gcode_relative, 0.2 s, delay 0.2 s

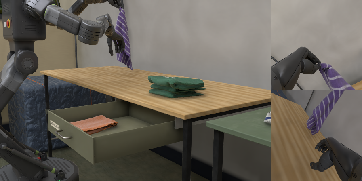R 464 -178 960, 14 9 -99, 84 52 17, 50, tips 15 14 124, 21 79 125, 4 80 125, -13 80 121, -28 82 109. L 630 39 1246, 74 -2 -67, -67 2 -74, 0, tips 15 -40 125, 22 -52 126, 4 -45 124, -13 -47 122, -28 -49 109. Base. Camera -439 -1795 1062, 54 83 -18, 84 -55 0

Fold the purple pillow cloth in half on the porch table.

T1 G91 G1 X-2.8 Y-6.5 Z-5.2 A0.0 B0.0 C0.0 S49.9
T2 G91 G1 X7.6 Y-18.5 Z-2.3 A-0.3 B-0.4 C2.3 S0.0
